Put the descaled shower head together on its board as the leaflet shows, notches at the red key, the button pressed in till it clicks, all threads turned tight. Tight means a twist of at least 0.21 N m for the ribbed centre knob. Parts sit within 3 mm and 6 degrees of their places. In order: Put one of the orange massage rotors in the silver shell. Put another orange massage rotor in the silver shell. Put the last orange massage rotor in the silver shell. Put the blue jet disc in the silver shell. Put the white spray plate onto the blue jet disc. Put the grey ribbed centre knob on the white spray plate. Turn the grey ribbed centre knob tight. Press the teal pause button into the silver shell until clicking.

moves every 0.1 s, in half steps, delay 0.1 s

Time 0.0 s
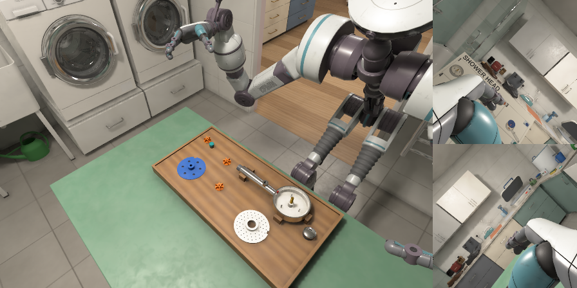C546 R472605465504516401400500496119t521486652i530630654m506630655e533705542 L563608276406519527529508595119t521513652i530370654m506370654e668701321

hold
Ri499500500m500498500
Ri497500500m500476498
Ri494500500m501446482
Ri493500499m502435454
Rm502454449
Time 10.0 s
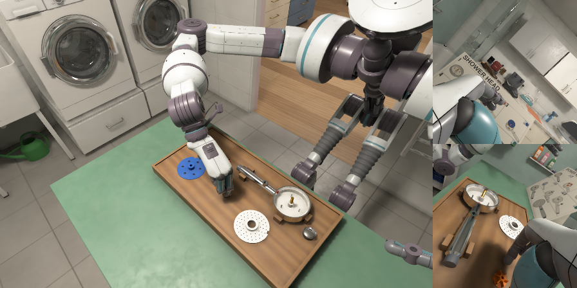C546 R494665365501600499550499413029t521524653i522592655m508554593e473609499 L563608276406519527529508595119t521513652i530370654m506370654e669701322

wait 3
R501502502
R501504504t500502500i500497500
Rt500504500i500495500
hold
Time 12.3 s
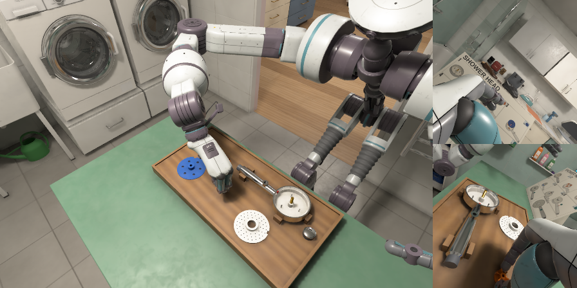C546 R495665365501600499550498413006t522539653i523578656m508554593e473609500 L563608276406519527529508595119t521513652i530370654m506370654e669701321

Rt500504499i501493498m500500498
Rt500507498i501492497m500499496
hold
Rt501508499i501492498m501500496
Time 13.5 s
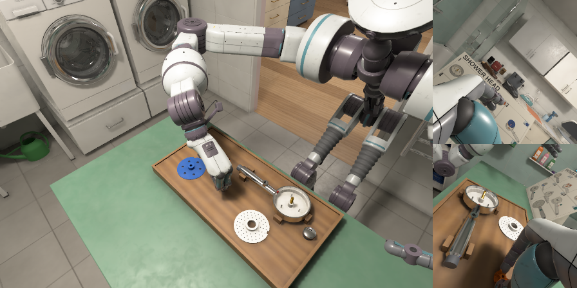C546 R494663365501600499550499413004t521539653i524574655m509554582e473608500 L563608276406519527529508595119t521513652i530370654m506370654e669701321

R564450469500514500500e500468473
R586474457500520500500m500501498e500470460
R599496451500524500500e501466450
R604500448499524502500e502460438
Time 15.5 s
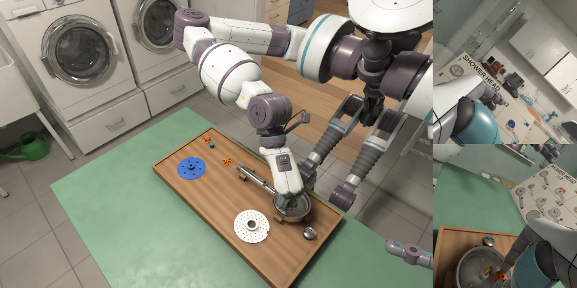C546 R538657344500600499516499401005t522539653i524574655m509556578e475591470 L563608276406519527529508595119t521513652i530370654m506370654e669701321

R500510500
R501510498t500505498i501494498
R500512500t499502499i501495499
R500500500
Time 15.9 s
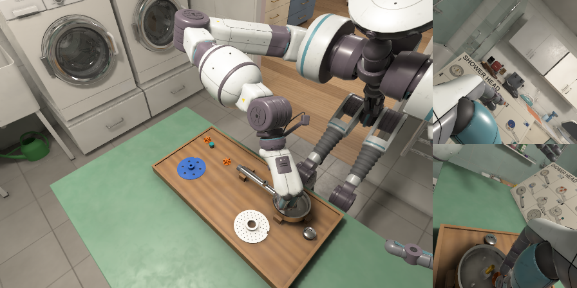C546 R538659344500600499516498401000t523546652i525569654m509556578e475591470 L563608276406519527529508595119t521513652i530370654m506370654e669701321

hold
R498500499
Ri500497499
Rt500502500
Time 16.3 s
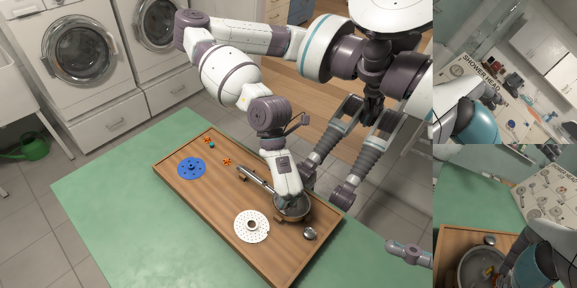C546 R538659344501600499516499401000t522547651i525567654m509556578e475591470 L563608276406519527529508595119t521513652i530370654m506370654e669701321

hold
R499500502
R499488502t499501500m500500502
R500476500
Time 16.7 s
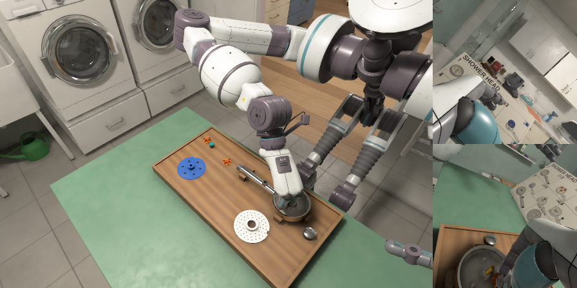C546 R538658344501600499516499401000t522547652i525567654m509556578e475591470 L563608276406519527529508595119t521513652i530370654m506370654e669701321

R500476500t500499500i500499500m500500502
R500490500t500501500i500499500m500500502
Rt499497501i499504501m500499512
Rt500501501i500501501m500499512
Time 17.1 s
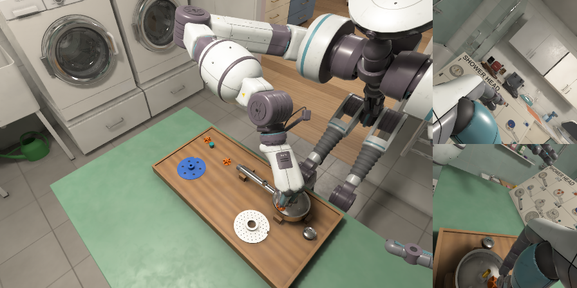C546 R538655344500600499516499401000t522547652i525566654m509555582e476589471 L563608276406519527529508595119t521513652i530370654m506370654e668701321

Rt500502501i500499501
Rt500501501i500499501
R496488505500502500500t500494500i499507500
R490470514500504500500t500490500i499512500
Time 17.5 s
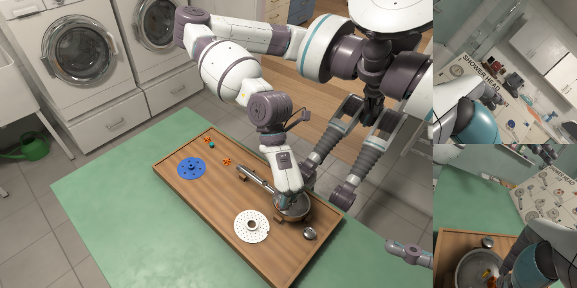C546 R538655344501600499516499401000t521547653i525567655m509555593e476589470 L563608276406519527529508595119t521513652i530370654m506370654e668701321

R472468535500510500500t500488500i498513500
R452484561500516500500t500490500i499511500e494502580
R437500577500522500500e492518600
R433506582500522500500
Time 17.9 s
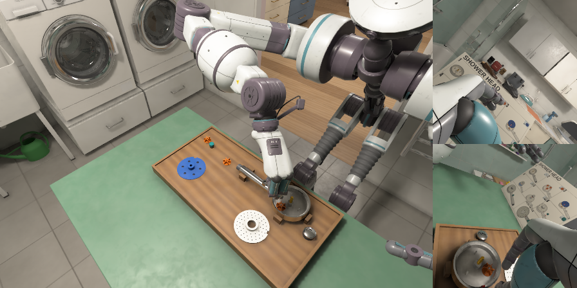C546 R531650353500600498508498400014t521534653i523582655m509555593e475587480 L563608275406519527529508595119t521513652i530370654m506370654e669701322

R434508580502522501500
R436506579502522501500e507520600
R436508579502522501500e509528599
R436508581502522501500
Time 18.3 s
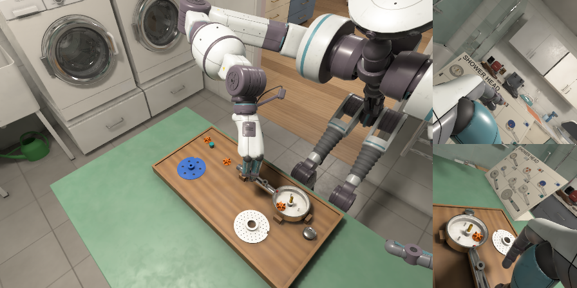C546 R517652370500600498491498400016t521533653i523584655m509555593e476591502 L563608275406519527529508595119t521513652i530370654m506370654e668701321

R434508580502522501500
R436506579502522501500
R446506567500520500500e523528582
R459504552500516500500e519528562
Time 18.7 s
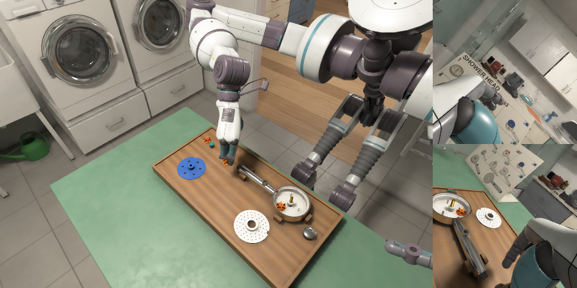C546 R503653386500600498476498403016t521532653i523584655m509555593e480596523 L563608276406519527529508595119t521513652i530370654m506370654e668701322

R473504534502510501500
hold
hold
hold
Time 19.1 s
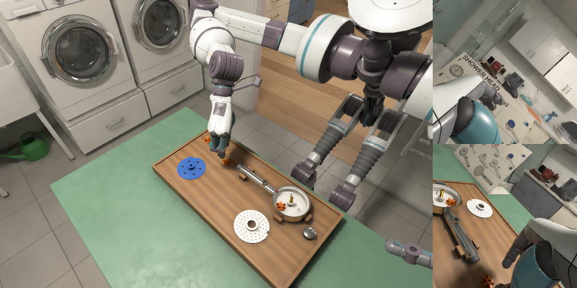C546 R499654392500600498470499405016t521532653i523584655m509555593e483600532 L563608276406519527529508595119t521513652i530370654m506370654e668701321

R498502499
R501508498
R506516495
R509526490
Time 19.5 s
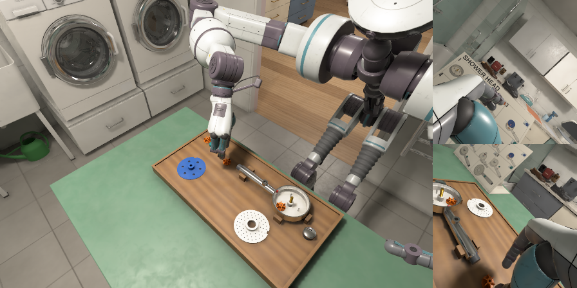C546 R499655392500600499470499405016t521532653i523584655m509555593e482600531 L563608276406519527529508595119t521513652i530370654m506370654e668701321

R509532490
R508536494
R505534497
R502528501
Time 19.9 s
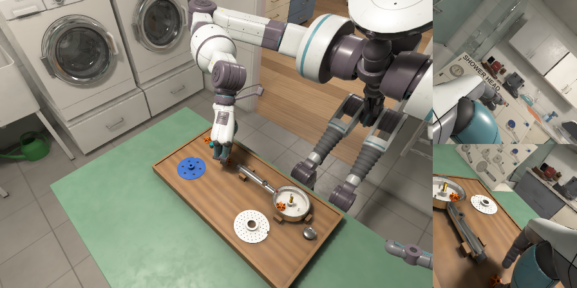C546 R501661390500600499470499405016t521532653i523584655m509555593e481601529 L563608275406519527529508595119t521513652i530370654m506370654e668701321

R500522500
R500512500
hold
hold
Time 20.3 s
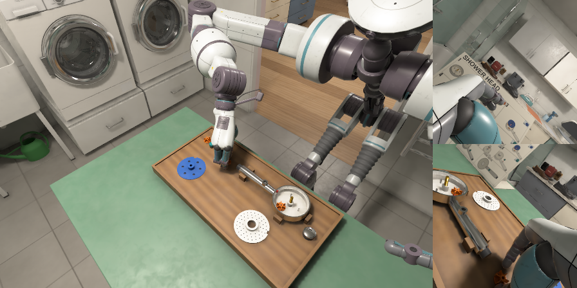C546 R501665390500600499470499405017t521532653i523584655m509555593e481602529 L563608276406519527529508595119t521513652i530370654m506370654e668701321

R500502500
R500504500
R500500500
hold
Ri499500500
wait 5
R500502500i500499500
R500504500t500504500i501495500
Rt500505500i501494500
Ri501493500
Rt500505500i501492500
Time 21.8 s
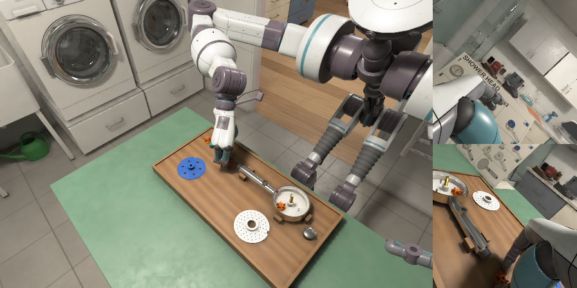C546 R501665390500600499470499405014t521534653i523582655m509555593e481602529 L563608276406519527529508595119t521513652i530370654m506370654e668701321

Rt500504500i501492499
R501506502502500501500t500504500i501490499
Rt500504500i501490499
R499504502t500501499i501494498
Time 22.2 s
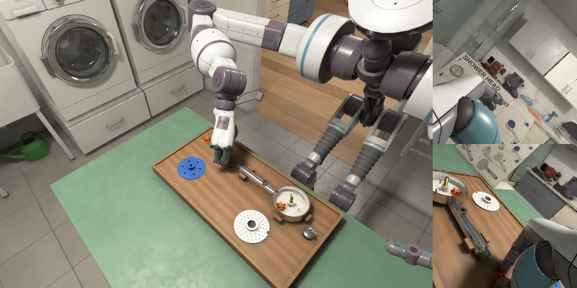C546 R501665390499600498470498405007t521539653i523578656m509555593e481602529 L563608276406519527529508595119t521513652i530370654m506370654e669701321

Rt500505498i501491497m500500498
Rt501507498i502491497m500499496
hold
Rm500500496
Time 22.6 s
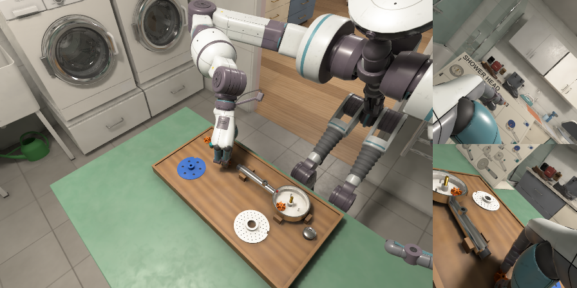C546 R500665390499600499470498405005t521539653i524575655m509554591e481602529 L563608276406519527529508595119t521513652i530370654m506370654e668701321

Rm500500496
Rm500500496
Rm500500496
R502490501
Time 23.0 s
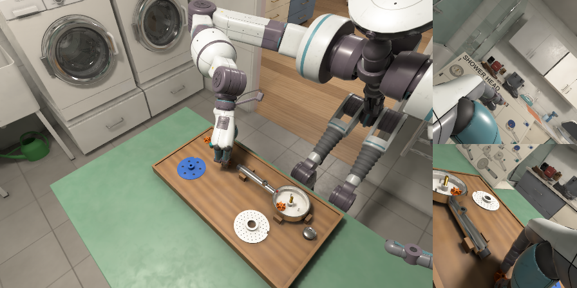C546 R500665390499600499470499405004t522540653i524575655m509554585e481602529 L563608276406519527529508595119t521513652i530370654m506370654e668701321

R502470501m500500496
R511448493500492500500
R525438480500478500500t501507498m500501497
R542450467500462500500e492476466
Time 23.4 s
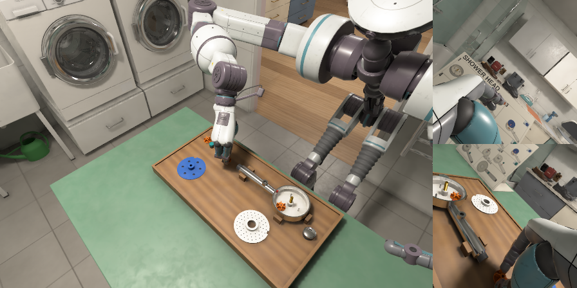C546 R501660390499600499472499404005t522540653i524575655m509554581e481600528 L563608276406519527529508595119t521513652i530370654m506370654e668701321

R556476454502448499500e483484445
R561496450502440499500
R564502447501440498500
R564502447499440498500
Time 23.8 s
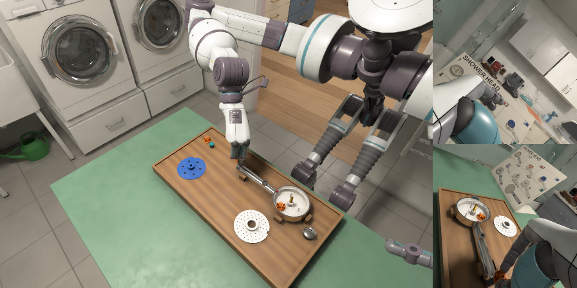C546 R512653382499600500505500400005t522540653i524575655m509555579e479595518 L563608276406519527529508596119t521513652i530370654m506370654e669701321

R564500448499440498500e482500415
R564500448501438498500e481512406
R564502448501438498500
R564502447501440498500
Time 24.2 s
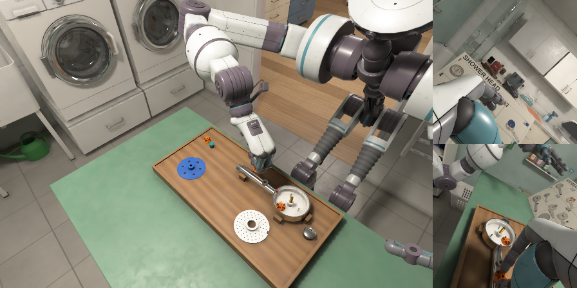C546 R525653371499600499546500411005t522540653i524575655m509555579e475595501 L563608276406519527529508595119t521513652i530370654m506370654e668701321

R564504447501440498500
R564502447501440498500e496526384
R564500448501440498500
R553508458501450498500
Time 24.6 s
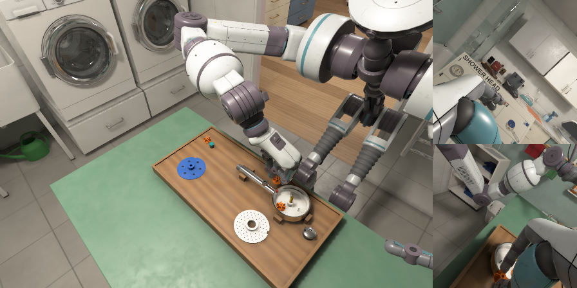C546 R539653360500600500580500439005t522540653i524575655m509555579e473597478 L563608276406519527529508596119t521513652i530370654m506370654e669701322

R538522470500464500500
R520524483500480500500
R508512494
hold
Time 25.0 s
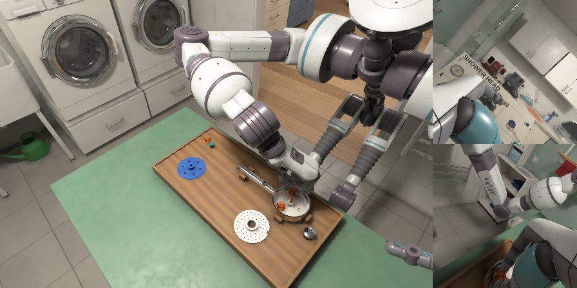C546 R547656353501600500593499464005t522540653i524575655m509555579e475601461 L563608275406519527529508596119t521513652i530370654m506370654e669701322

hold
hold
R498502499t502507498i500493498m500501499
R498506499
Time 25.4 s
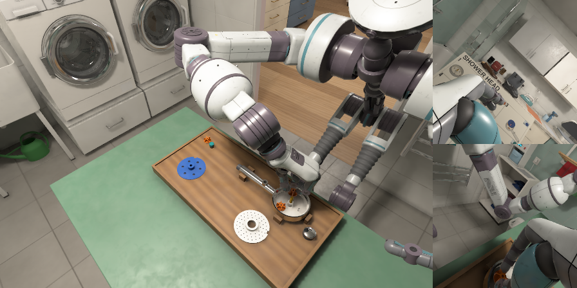C546 R547657353501600500593499464005t522540653i524575655m509555579e475602461 L563608276406519527529508595119t521513652i530370654m506370654e669701322

R498510501
R498512499
R498512499
R500510500
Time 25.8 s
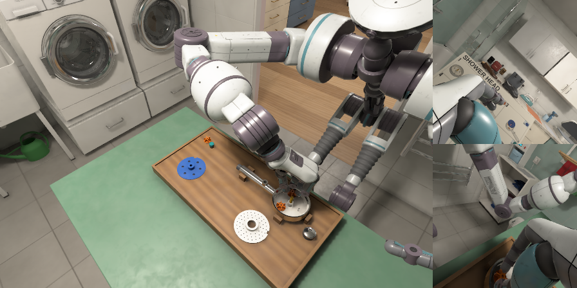C546 R547658353501600500593499464005t522540653i524575655m509556578e474602461 L563608276406519527529508595119t521513652i530370654m506370654e669701322

R500510500
R500512500
R500512500
R500512500
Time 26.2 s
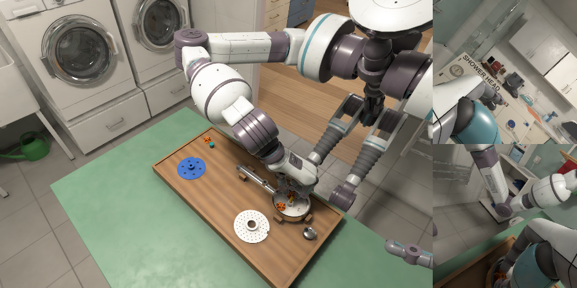C546 R547661353501600500593499464005t522540653i524575655m509556578e474603461 L563608276406519527529508595119t521513652i530370654m506370654e669701322

R500508500
R500500500
hold
hold
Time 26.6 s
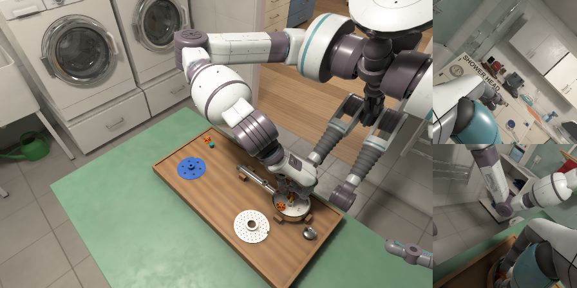C546 R547662353501600500593499464006t522540653i524575655m509556578e474604461 L563608276406519527529508595119t521513652i530370654m506370654e669701322

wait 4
Rt500503499i500497499
Rt500499500i500501500
hold
Ri500501500
Rt500499500i500501500
R500498500
